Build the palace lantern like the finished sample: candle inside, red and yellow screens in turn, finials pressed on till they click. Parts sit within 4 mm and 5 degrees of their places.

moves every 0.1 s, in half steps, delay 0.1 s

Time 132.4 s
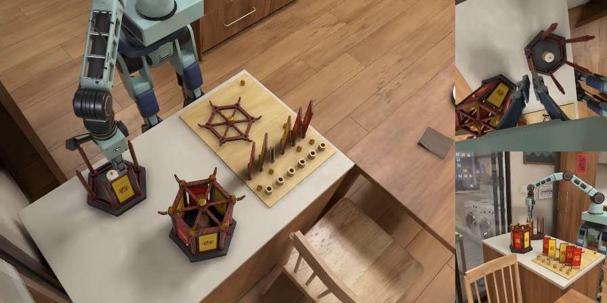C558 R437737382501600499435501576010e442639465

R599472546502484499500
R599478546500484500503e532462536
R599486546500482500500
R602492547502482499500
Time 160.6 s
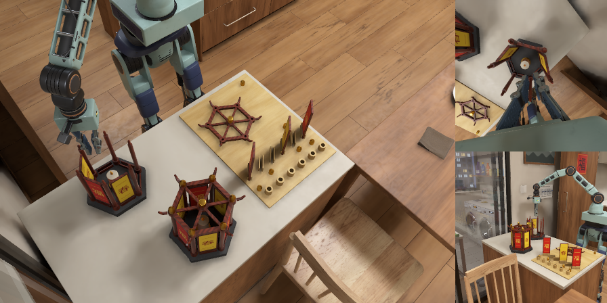C558 R417737396500600499401500486014e433629474

R603490536502504499500
R606490537502504499500
R606492537
R606494537502502499500
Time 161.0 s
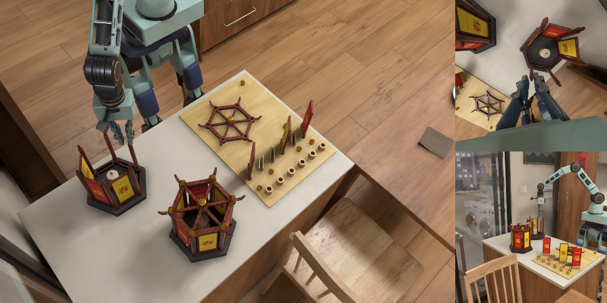C558 R440735404500600499401500489014e443621481

R603498536502504499500
R607500536500504500500
R606502537500504500500e533490518
R606504537502504499503
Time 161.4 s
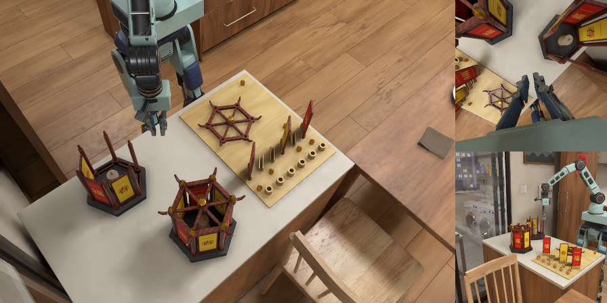C558 R463734413500600499400500492014e453618486

R605506535501504497500
R606508537
R606508537500502500500
R606508537500504500500
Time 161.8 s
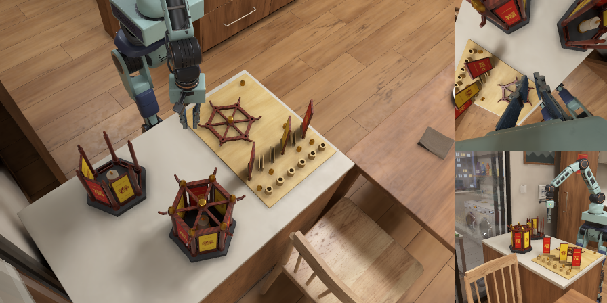C558 R486735421501600499400501494017e461617489

R605508535
R606508537499504498500
R606508537500504500503
R606508537502504499500
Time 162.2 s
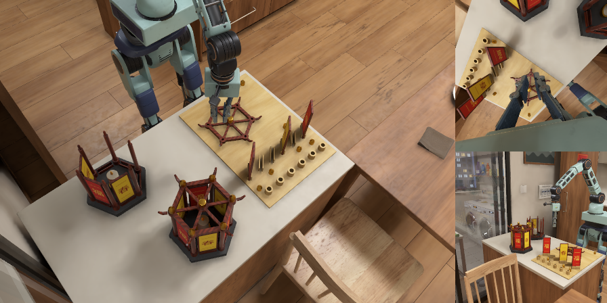C558 R508737429500600499400500497017e471618491

R606508537
R606508537499504498500
R606508537
R605508535499504498500
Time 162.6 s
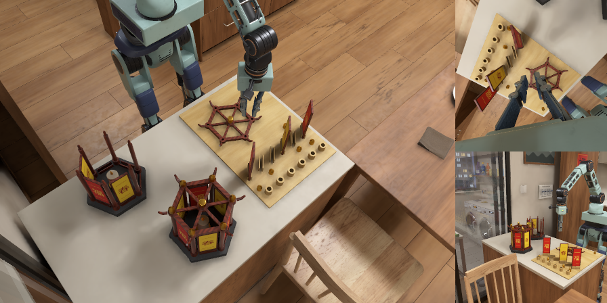C558 R531739437500600500400500500020e482622493

R605508535
R604508537500502500503
R604508537500504500500
R603508536
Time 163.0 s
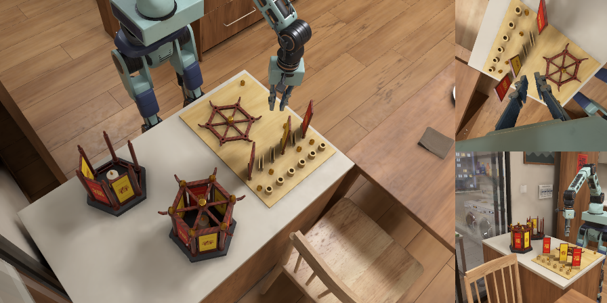C558 R554740445500600500400500502023e495629494

R605508535499504498500
R600510535
R582518528499502498500
R559524521
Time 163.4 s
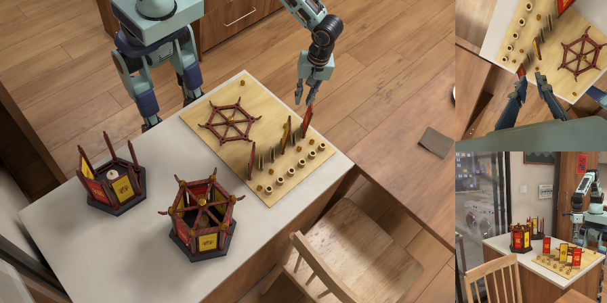C558 R576742453500600500400500505023e507640497

R531528510
R512528503
R502518499
R498508501
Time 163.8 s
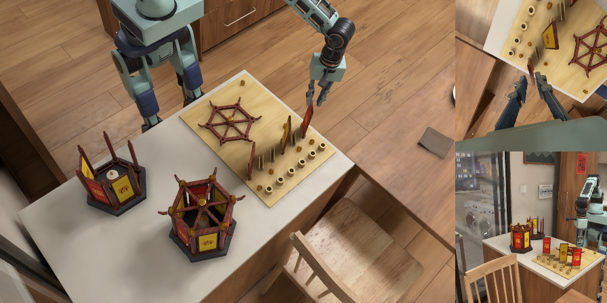C558 R585748456500600500400500505023e513648497

hold
R499500498
hold
hold
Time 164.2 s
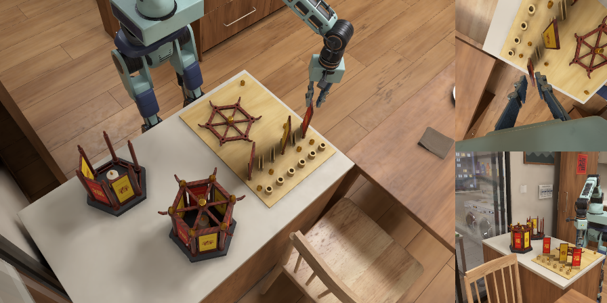C558 R585749456501600500400501505023e513648497

hold
R500510500
R500518500
R499528498
R499532498
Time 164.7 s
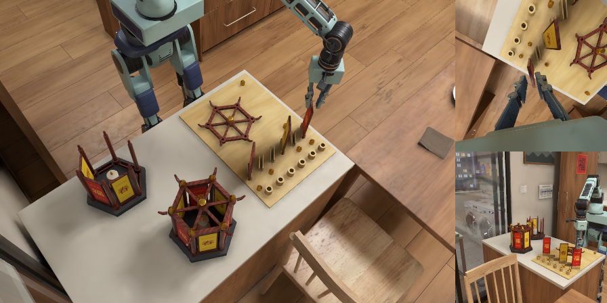C558 R585751456501600500400501505023e514649497

R500528500
R500518500
R500508500
hold
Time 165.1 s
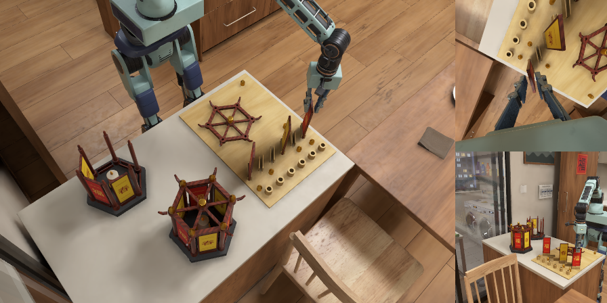C558 R585756456500600500400500505023e515652496

R500500500
R500500500500500500477
hold
hold
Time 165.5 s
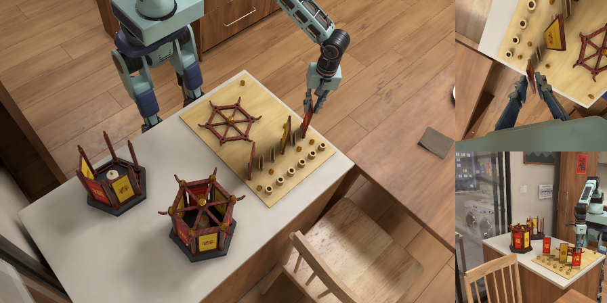C558 R584757456501600500400501505019e515652496

hold
hold
hold
hold
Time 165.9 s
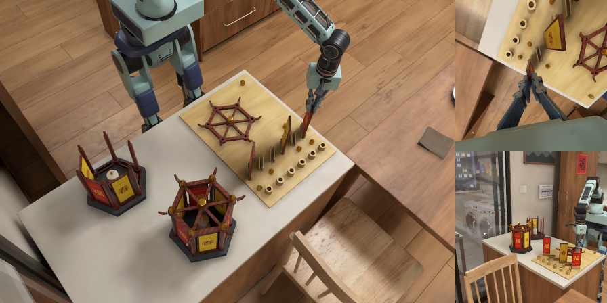C558 R584757456500600500400500505006e515652496

hold
R500484500
R500466500
R498448501
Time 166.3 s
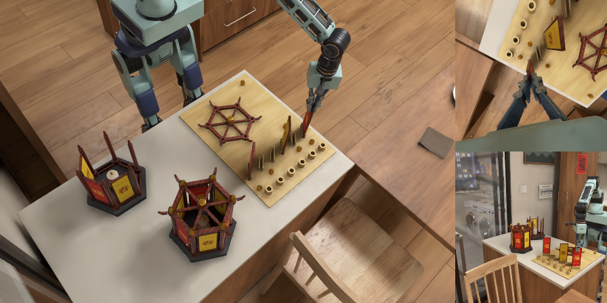C558 R585755456501600500400501505006e514651496

R492442502
R470454501
R443474500
R416490500500498500500e444434498
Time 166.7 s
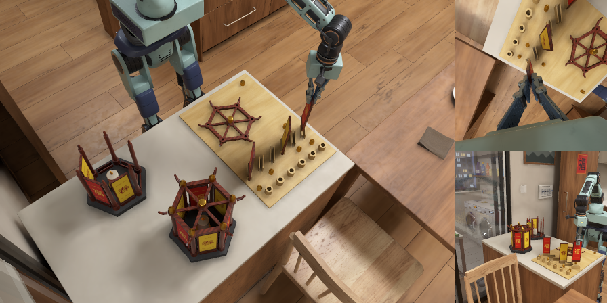C558 R580745456501600499400501505006e511644498

R397494502500496500500e436432499
R389496504503494501500
R389496504
R386498498501496502500
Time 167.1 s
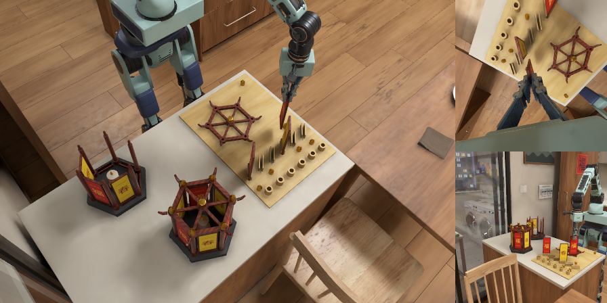C558 R558743456502600500400502502006e497629498

R387498494501496502500
R390496483501496502500
R394496472501496502500
R395498461501496502500
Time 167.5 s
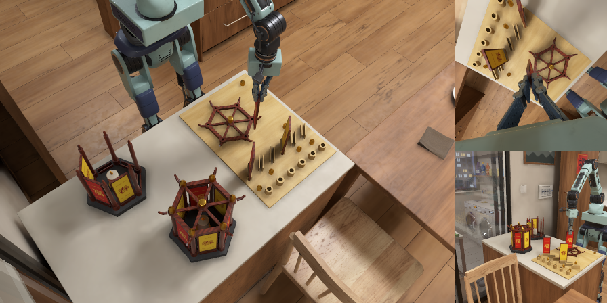C558 R534743454502600499400502499006e484619500

R398498453501496502500
R404498446499496503500
R407496442499496503500
R406496440500496500500
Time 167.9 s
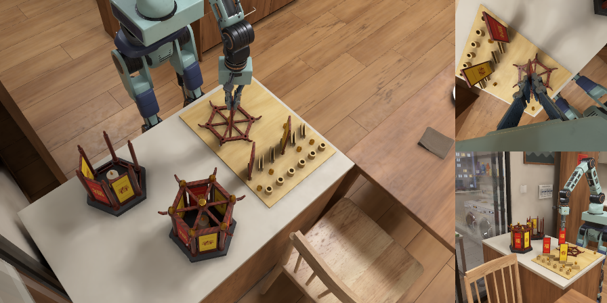C558 R512742443501600499400501496006e474616497

R408498440500496500500
R408498440498494501500
R406498440
R406496440501496502500
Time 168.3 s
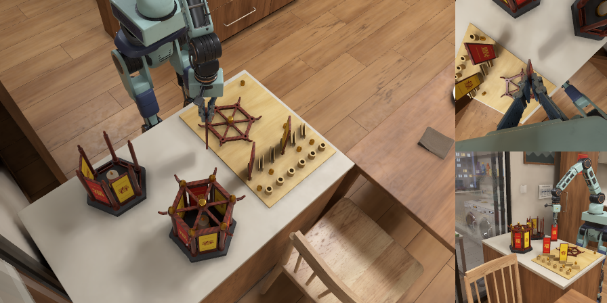C558 R492742430501600499400501492006e465616492

R406496440501496502500
R408498440498496501500
R407498442498496501500
R407498442498496501500
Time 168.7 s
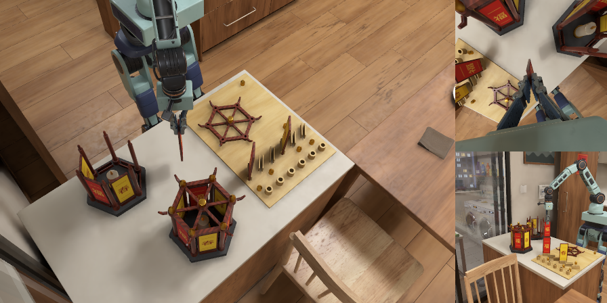C558 R472741416501600499401501489006e457618486

R405498439498496501500
R408498440500496500500
R412498444500496500500
R428508454498496501500e461526470
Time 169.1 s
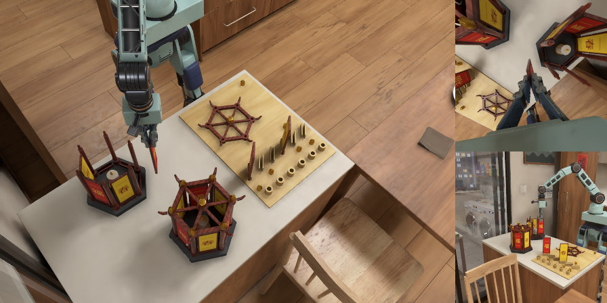C558 R452741403501600500401501486006e449624479

R446518466
R471524480
R489526492
R497518499
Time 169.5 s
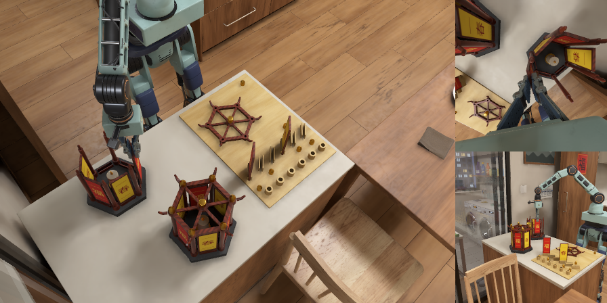C558 R442744397501600499401501485006e442629473

hold
R501502502
hold
hold
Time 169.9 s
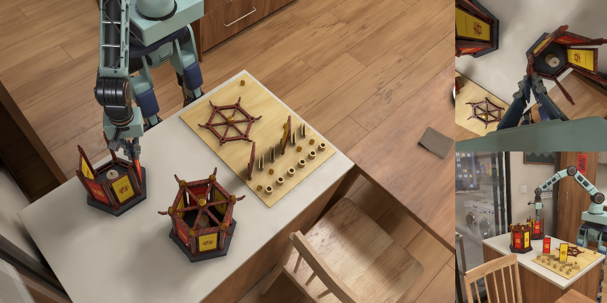C558 R442746397500600499401500485006e442630472

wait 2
R490502498
R481504498
R484510499
R493514499
